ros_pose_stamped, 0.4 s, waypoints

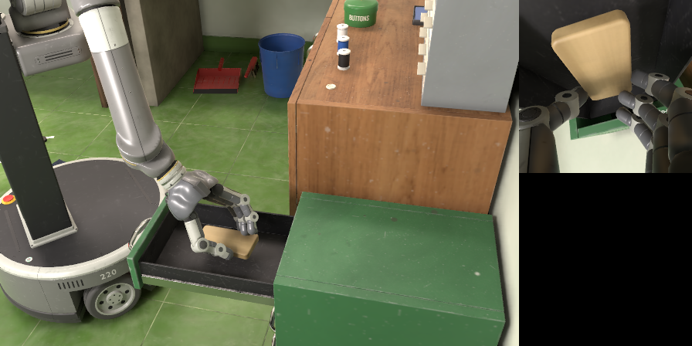R 220 -733 70, 44 -50 -75, 88 41 24, 42, tips 0 -37 176, 30 41 178, 0 28 177, -30 28 177. Camera -132 -1508 859, 38 71 -59, 86 -50 -5
pose: {position: {x: 0.2196, y: -0.7327, z: 0.0701}, orientation: {x: 0.538, y: 0.766, z: -0.083, w: 0.343}}
gripper: {position: 0.0423}
thumb: {thumb_x: 0.0000, thumb_y: -0.0371, thumb_z: 0.1758}
index: {index_x: 0.0303, index_y: 0.0410, index_z: 0.1785}
middle: {middle_x: 0.0000, middle_y: 0.0285, middle_z: 0.1769}
ring: {ring_x: -0.0303, ring_y: 0.0283, ring_z: 0.1768}

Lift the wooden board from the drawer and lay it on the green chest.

pose: {position: {x: 0.2191, y: -0.7333, z: 0.0918}, orientation: {x: 0.541, y: 0.763, z: -0.084, w: 0.343}}
gripper: {position: 0.0248}
thumb: {thumb_x: 0.0000, thumb_y: -0.0272, thumb_z: 0.1734}
index: {index_x: 0.0303, index_y: 0.0276, index_z: 0.1765}
middle: {middle_x: 0.0000, middle_y: 0.0283, middle_z: 0.1766}
ring: {ring_x: -0.0303, ring_y: 0.0281, ring_z: 0.1766}
